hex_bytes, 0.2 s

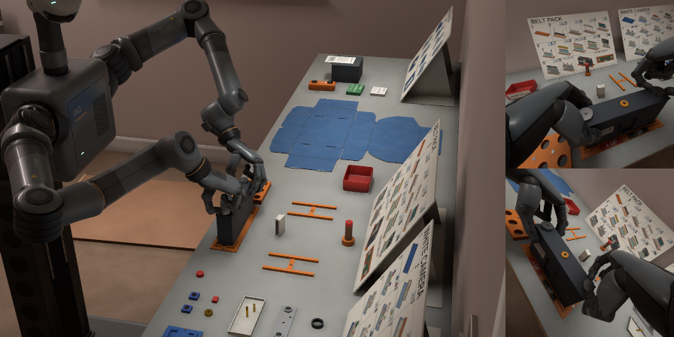R -89 853 1369, -1 100 0, 99 1 14, 8, tips 16 29 107, 25 62 108, 6 45 64, -13 42 56. L -48 871 1518, -13 86 -49, -96 1 27, 34, tips 17 -19 123, 26 -70 124, 6 -70 124, -14 -43 56. Base. Camera 1789, -1 47 88, 100 3 0

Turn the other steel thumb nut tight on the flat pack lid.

7FD7F4801804806D01FFF800800800800800800800800800800800800800800800800800800CD7800800800800800800800800800800800800800800800
